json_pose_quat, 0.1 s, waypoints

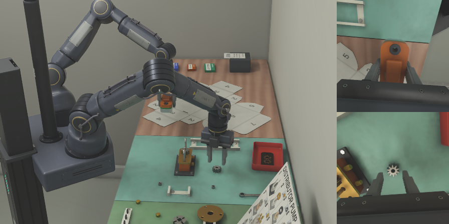R 470 -393 909, -1 0 -100, 61 -79 0, 43. L 462 -36 998, 0 0 -100, -82 57 0, 48. Base. Camera -436 -1711 1911, 42 79 -45, 87 -49 -3
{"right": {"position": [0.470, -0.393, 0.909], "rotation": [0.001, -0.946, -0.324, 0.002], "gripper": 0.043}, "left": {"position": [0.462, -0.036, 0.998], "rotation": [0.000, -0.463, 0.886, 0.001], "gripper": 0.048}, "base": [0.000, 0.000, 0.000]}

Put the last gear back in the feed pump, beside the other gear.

{"right": {"position": [0.470, -0.393, 0.885], "rotation": [-0.002, -0.945, -0.327, 0.000]}, "left": {"position": [0.462, -0.035, 0.999], "rotation": [-0.003, -0.469, 0.883, 0.000], "gripper": 0.038}, "base": [0.000, 0.000, 0.001]}
